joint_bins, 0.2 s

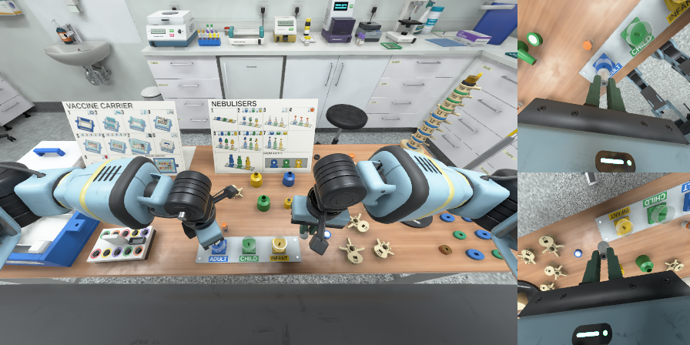R joints 92 39 -81 131 76 -96 96, 341 -126 153, 0 3 -100, 10 99 3, 13. L joints 97 38 -94 129 -108 87 33, 338 127 113, 0 0 -100, -86 -52 0, 13. Torso joints 444. Base. Head 0 50. Camera 169 0 592, 64 0 -77, 0 -100 0

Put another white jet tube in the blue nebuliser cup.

128 128 128 128 128 128 128 22 124 128 125 126 123 125 127 23 128 128 128 128 128 128
